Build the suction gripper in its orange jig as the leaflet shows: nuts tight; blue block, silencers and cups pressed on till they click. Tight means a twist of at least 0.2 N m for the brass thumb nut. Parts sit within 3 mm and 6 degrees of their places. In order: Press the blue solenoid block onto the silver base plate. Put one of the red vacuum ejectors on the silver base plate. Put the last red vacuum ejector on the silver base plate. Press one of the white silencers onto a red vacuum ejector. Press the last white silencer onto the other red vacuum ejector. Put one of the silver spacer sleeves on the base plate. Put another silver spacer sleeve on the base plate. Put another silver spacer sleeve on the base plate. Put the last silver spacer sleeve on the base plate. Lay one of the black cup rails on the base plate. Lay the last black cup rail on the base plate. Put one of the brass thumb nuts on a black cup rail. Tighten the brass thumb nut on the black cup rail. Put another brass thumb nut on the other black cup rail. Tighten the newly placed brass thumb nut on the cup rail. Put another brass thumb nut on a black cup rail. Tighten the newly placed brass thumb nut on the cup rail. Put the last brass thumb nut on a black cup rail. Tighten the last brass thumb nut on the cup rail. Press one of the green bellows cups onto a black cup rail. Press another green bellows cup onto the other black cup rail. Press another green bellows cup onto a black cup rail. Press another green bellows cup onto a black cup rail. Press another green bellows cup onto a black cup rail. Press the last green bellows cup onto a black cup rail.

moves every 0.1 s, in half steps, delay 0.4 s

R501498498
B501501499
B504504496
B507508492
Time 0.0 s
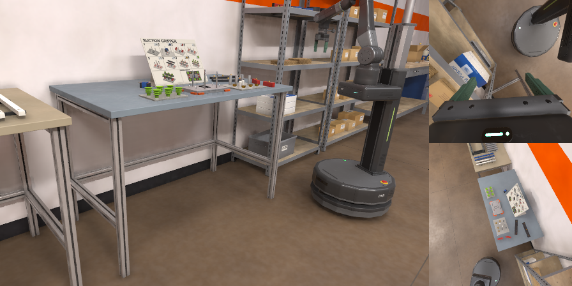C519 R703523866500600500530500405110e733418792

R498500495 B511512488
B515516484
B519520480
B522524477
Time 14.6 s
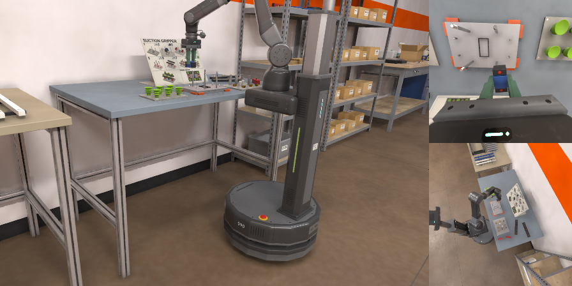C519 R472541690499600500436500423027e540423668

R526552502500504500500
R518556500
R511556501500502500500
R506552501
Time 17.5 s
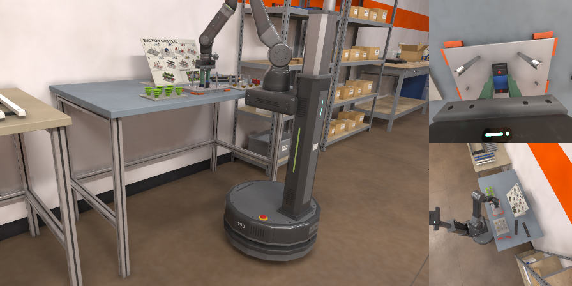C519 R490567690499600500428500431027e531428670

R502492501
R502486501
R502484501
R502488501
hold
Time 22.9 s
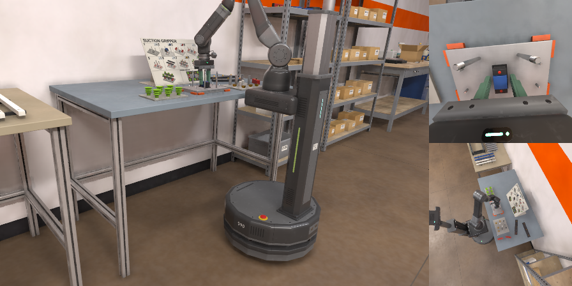C519 R490567690507600493428500431042e528429672

R548484533
R565492544
R579498553502502501500
R586500556
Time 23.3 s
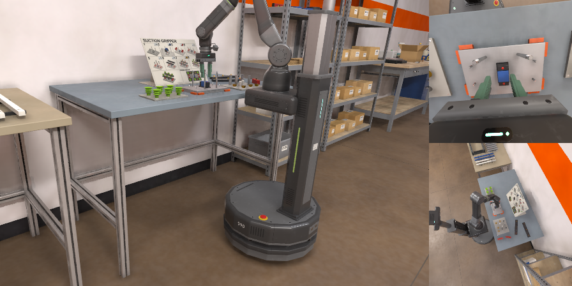C519 R492557691506600493428500431042e537424672

R586502556502502501500
R588502557502502501500
R587502559504502502500
R587504559
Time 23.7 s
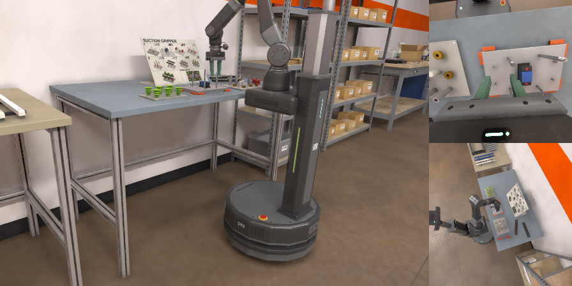C519 R507556701505600494428500431042e546421675

R587504559504500502500
R587504559
R588502557502502501500
R585504558503502499500
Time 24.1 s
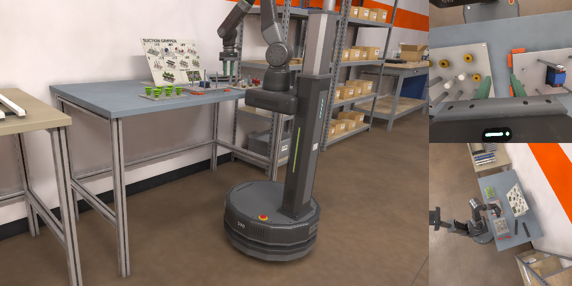C519 R526557714504600495427499432042e554419680

R585504558504502500500
R587504559
R587504559
R587504559503502499500
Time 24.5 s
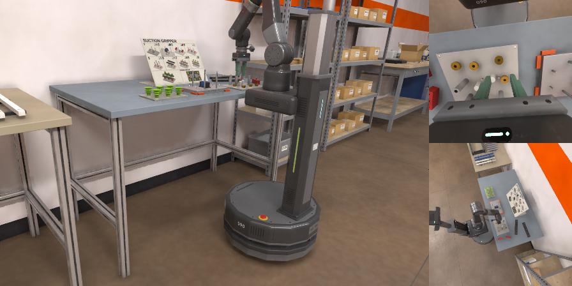C519 R544557726502600496426498433042e561418687

R587504559504502500500
R583504557
R578504554502500501500
R570506548502502501500
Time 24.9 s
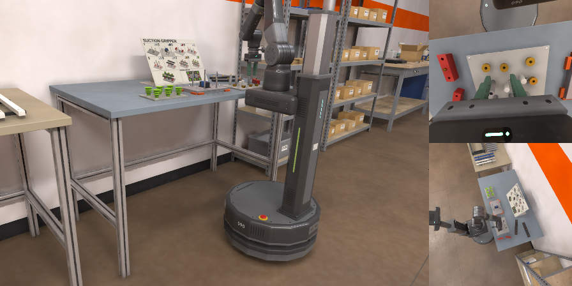C519 R563558739501600497426499433042e567419695

R563508540503502499500
R550508534
R539508526
R527508518
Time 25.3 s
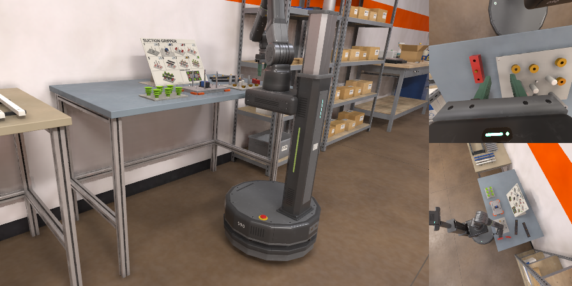C519 R581559751499600498425498434042e575421703

R519508512
R510508507
R505506503
hold
